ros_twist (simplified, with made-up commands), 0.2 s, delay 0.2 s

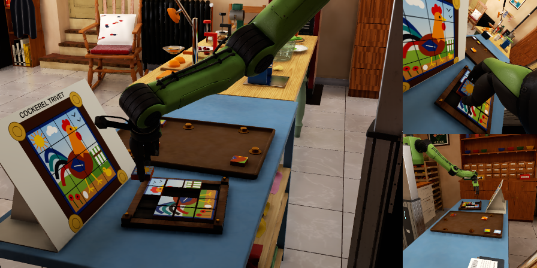R 375 -544 135, -3 -2 -100, -86 -50 4, 40, tips 15 18 124, 23 74 125, 6 72 125, -10 43 56. Base. Camera 1153 33 605, -82 -45 -37, -48 88 1

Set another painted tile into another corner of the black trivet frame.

twist: {linear: {x: 0.000, y: 0.000, z: 0.000}, angular: {x: 0.00, y: 0.00, z: 0.00}}
gripper: {position: 0.025}
thumb: {thumb_x: 0.000, thumb_y: 0.000, thumb_z: 0.000}
index: {index_x: 0.000, index_y: 0.000, index_z: 0.000}
middle: {middle_x: 0.000, middle_y: 0.000, middle_z: 0.000}
ring: {ring_x: 0.000, ring_y: 0.000, ring_z: 0.000}
cmd_vel: {linear: {x: 0.000, y: 0.000}, angular: {z: 0.00}}
